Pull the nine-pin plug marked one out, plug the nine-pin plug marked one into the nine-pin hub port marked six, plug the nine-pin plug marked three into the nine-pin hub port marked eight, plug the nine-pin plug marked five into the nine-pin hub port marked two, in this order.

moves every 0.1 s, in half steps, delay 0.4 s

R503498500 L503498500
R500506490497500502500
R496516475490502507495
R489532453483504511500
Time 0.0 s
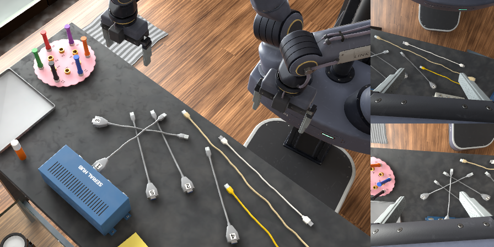C558 R471743457500600500585500448110e540670493 L564735404500600500585500448110e641667419

R483542435477504515460
R478554419472506519500
R478558411469506521460
R478556411469506521469
R476556413469506521500
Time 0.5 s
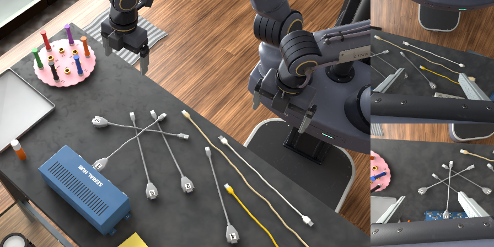C558 R469748451495600492584500446098e540670492 L564735404500600500585500448110e641667419

R476558413469508521500
R476560413470508523500
R477556417471506525500
R478558416469506526500
R478558421470506523500
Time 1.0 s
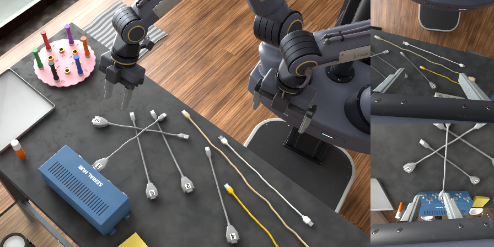C558 R463763428477592467581500442045e535673487 L564735404500600500585500447110e641667419

R480558427471506522500
R483548445477504520500
R490534460484504515500
R496520475489502508500
R499506488494500505500
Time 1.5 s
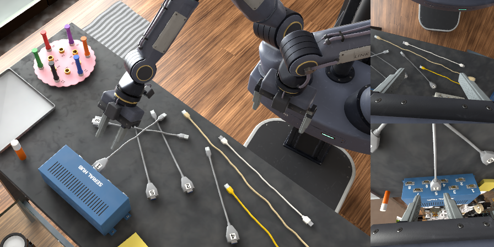C558 R457777409460576449578500437045e524681480 L564735404500600500585500447110e641667419

hold
hold
hold
hold
hold
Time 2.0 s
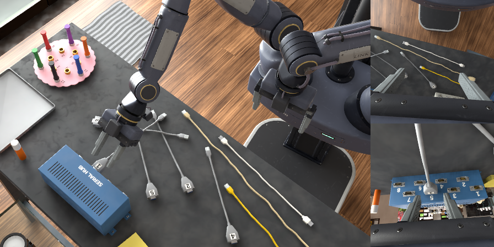C558 R454785400451564441576500435045e513691479 L564735404500600500585500447110e641667419

R506496501
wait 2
R503498500
hold
R502500499
R495512496
R490524493501502502495
R491528492
R494522492500500500500
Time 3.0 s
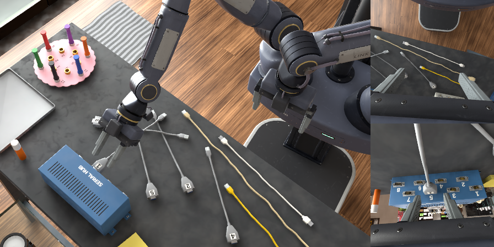C558 R454785400451564441576500435045e513691480 L564735404500600500585500447110e641667419

R499512498
R501504502
hold
R503496500500500500460
hold
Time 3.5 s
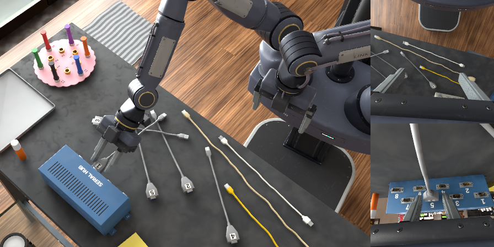C558 R452791398450564442576500435040e510695477 L564735403500600500585500447110e641667419

hold
hold
hold
hold
R507496502
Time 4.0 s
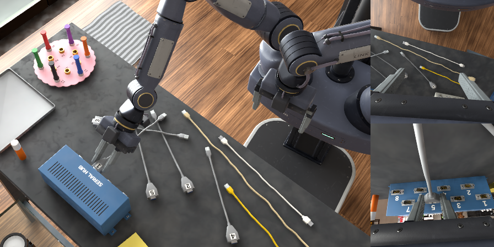C558 R452791398450564442576500435030e509696477 L564735404500600500585500447110e641667419

R509496506
R513496510
R517496515
R520496520
R519496518
R510496510
hold
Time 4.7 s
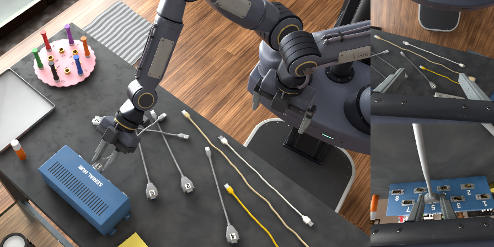C558 R452791398450564442576500435030e509695477 L564735403500600500585500448110e641667419

hold
R501498502
R501500502
R496506508
R488516514
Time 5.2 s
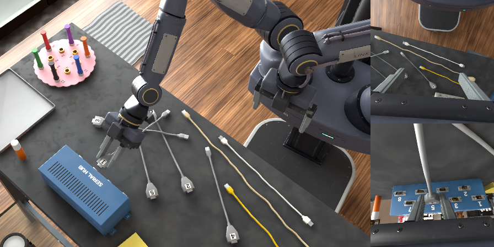C558 R455791401450564442576500435030e510694480 L564735404500600500585500447110e641667419

R480526520
R476530521
R480522513
R484512502
hold
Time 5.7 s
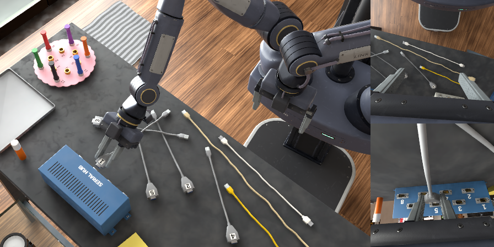C558 R453794403450564442576500435030e508696481 L564735404500600500585500448110e641667419

hold
R503496500
hold
hold
hold
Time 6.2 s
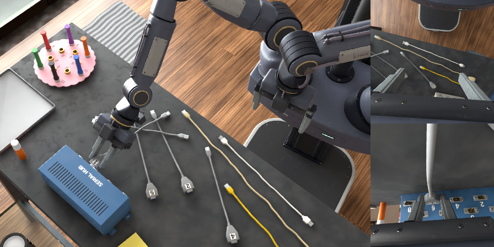C558 R448798404451564442576500435030e504702484 L564735403500600500585500447110e641667419

R500498497500498500500
R499498496
R496498495
R498498494
R499498496
L503500500
hold
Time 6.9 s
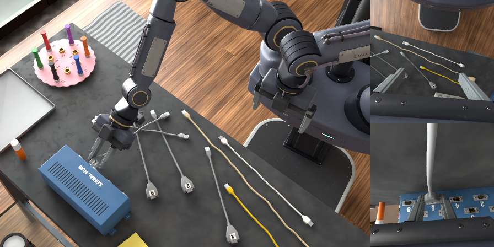C558 R448798404451565441577500436030e504702484 L564735404500600500585500447110e641667419

hold
R497498500
R496498501
hold
hold
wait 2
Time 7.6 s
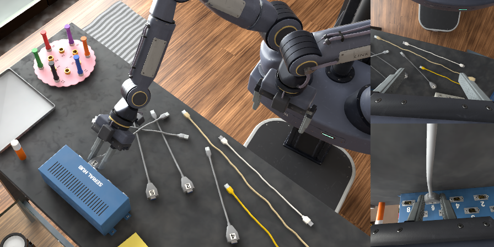C558 R447798403451565441577500436030e504702483 L564735404500600500585500447110e641667419

R494498502
hold
hold
hold
R495496496
R493496490
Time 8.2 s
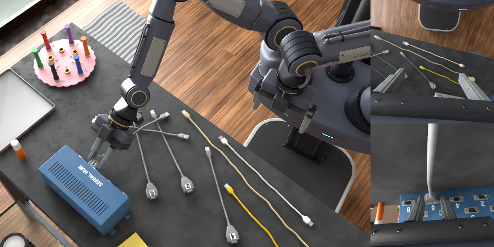C558 R447798404452565441577500436030e503703484 L564735404500600500585500448110e641667419

R490496487
R489498486
R488498484
R487498483
R489496486
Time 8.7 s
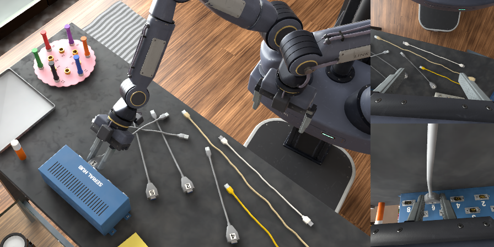C558 R447798403452565441577500436030e503703483 L564735404500600500585500447110e641667419

hold
hold
R496496495500500503500
R502496503
R505496504
R505496504
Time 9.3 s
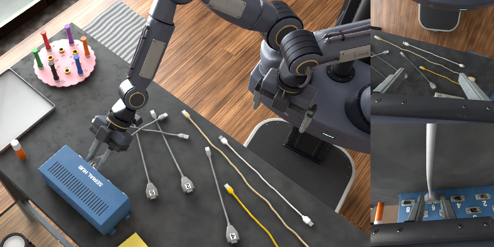C558 R446798402452566442577500436030e504703481 L565735404500600500585500447110e641667419

R504496502500500500500
hold
hold
R505496504500500500513
hold
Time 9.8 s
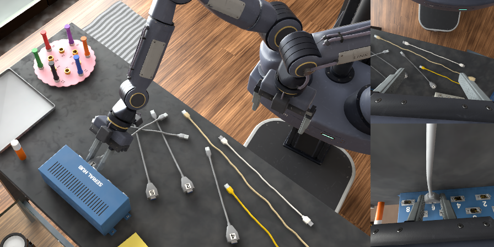C558 R446798402451565442577500436030e504702482 L564736403500600500585500448110e641667419

hold
hold
hold
hold
hold
hold
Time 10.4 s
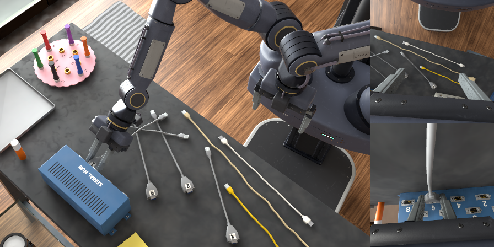C558 R446798403451565442577500436033e504702482 L564735404500600500585500447110e641667419

hold
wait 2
R508478507500502500500 L484502502509502508495
R511460514500504500500 L462508504520506520484
R508462527500516500500 L438514505531512531500
R502480539502530499503 L419518506540514540473
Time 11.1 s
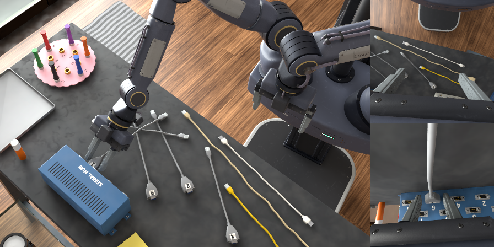C558 R447798403451565442577500436043e504702482 L564735404500600500585500447110e641667419

R499490541503538498500 L408518508546516543500
R497492545503540498506 L403518508550518545478
R498496544502540499500 L406514509548518546500
R498498544502540499503 L406512509549516548489
R500498543502540499500e536486442 L408510508549516548500
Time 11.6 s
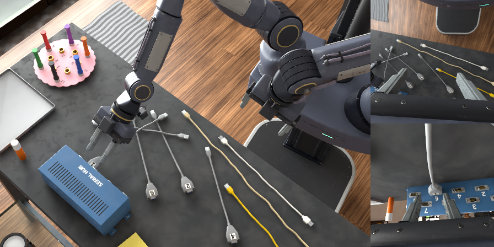C558 R448792408446566448569500428043e510694480 L553738405483596520579526444093e638669412

R500498543503542498500e536490442 L406510506550516550489
R501500544502542496500e536494442 L408508505550516550500
R501500544500540497500 L412508504551516547490
R501502547500540497500 L416506502550516545500
R502506549502540499500 L423506501544514542495
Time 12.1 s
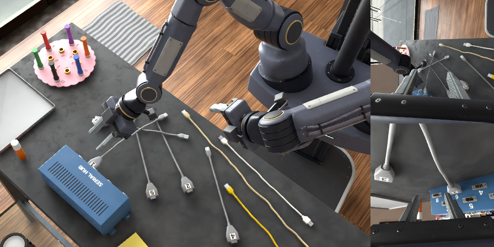C558 R447792419433567470540500408049e520687466 L528742407456566561550574456060e627683392

R504510552500540497500 L440504501535512536500
R506516554500538497500 L461502502524508525500
R505514546500530497500 L482500503514504515500
R504512535502520499500
R504506522
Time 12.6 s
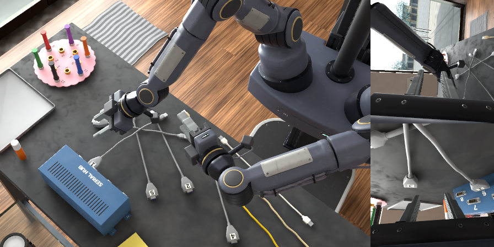C558 R446792430428569496505500400049e528687453 L505744407450516585512599489034e608716378

hold
hold
hold
hold
hold
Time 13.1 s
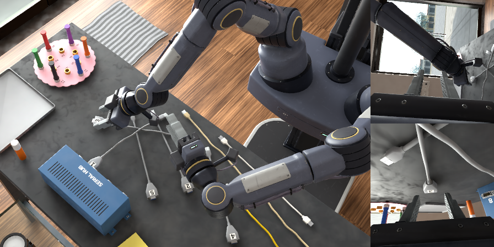C558 R446796440430571512483500401049e528689450 L500745407453500588499600500034e601729379

L506498501
L507496502
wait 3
R497510502500502500496
R492522503500502500491
R492528503
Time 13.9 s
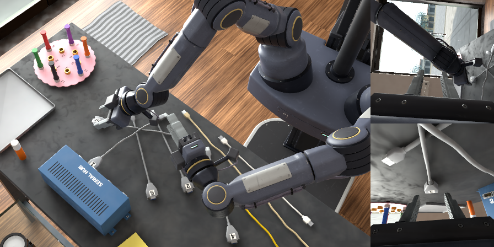C558 R447796440430571512483500401049e528689450 L500745407453500588500600500034e601729379

R494522502
R497512502
hold
R503498500
R503498500500500500460
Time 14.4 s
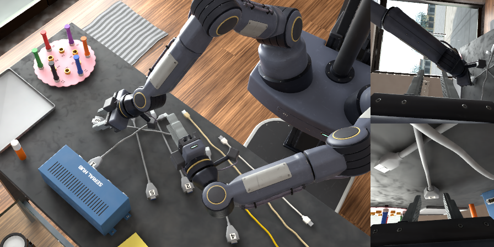C558 R445800441431571513482500402044e526692448 L500745407453500588500600500034e601729379

hold
hold
hold
hold
hold
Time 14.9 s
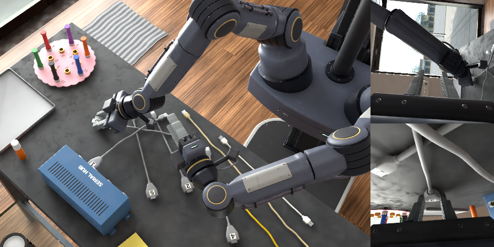C558 R444802441431571513482500402030e525694447 L500745407453500588500600500034e601728379

R504476499500496500500
R506452498500490500500
R515422493498476501500
R523406490498460501500
R532394486500446500500
R538394484500438500500
R543402480500434500500
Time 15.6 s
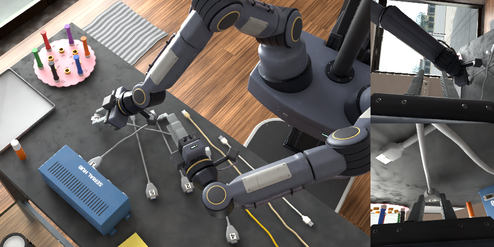C558 R445796440430571509487500401030e527690449 L500745407453500588500600500034e601729379

R545414480500432500500
R547424479500430500500
R548436481500432500500
R551444481500430500500e522490559
R554452482500430500500
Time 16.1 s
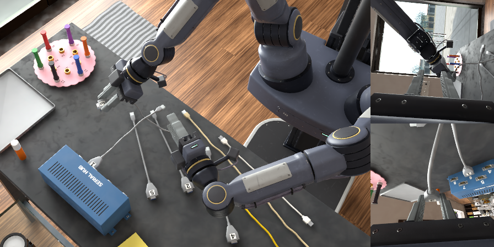C558 R453770436434571474537500407030e538672474 L500745407453500588500600500034e601729379

R554458482500430500500
R556464485500430500500
R556468485499432498500
R557472486499432498500 L502498503
R556476488500432500500 L495500514
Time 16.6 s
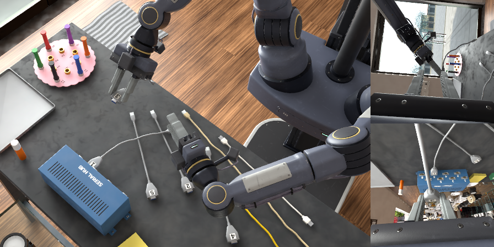C558 R466756431462571441584501446030e546668493 L500745407453500588500600500034e601729379

R557478489500430500500 L486500528502500499500
R552480493500432500500 L478498547
R546480495499438498500 L474498555
R538482496500452500500 L478498550
R526486498500466500500 L484498535
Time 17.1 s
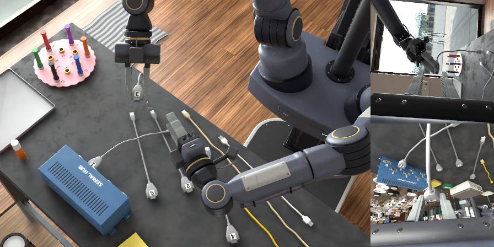C558 R480749428503571429600501505030e544669493 L499745409453500588500600500034e601729379

R516492498500482500500 L495496519
hold
hold
hold
hold
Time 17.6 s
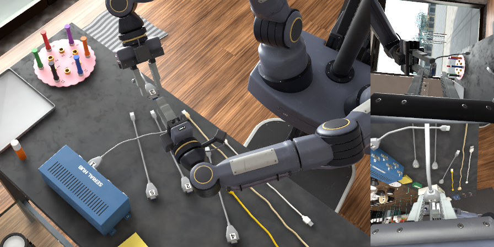C558 R489745427531571437589501545030e539671486 L493745419453500588500600501034e596729384

hold
hold
hold
hold
hold
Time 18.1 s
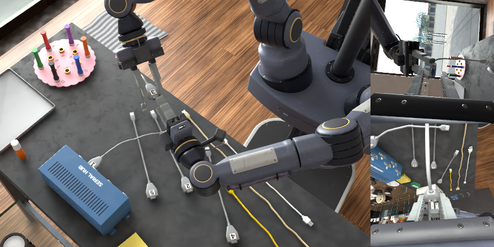C558 R489745427533571437588500547030e538671485 L493745420453500588500600501034e596729385

hold
hold
hold
hold
hold
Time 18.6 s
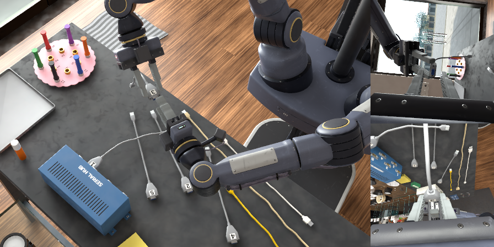C558 R489745427533571437588500547030e538671485 L493745420453500588500600501034e596729385

hold
hold
hold
hold
hold
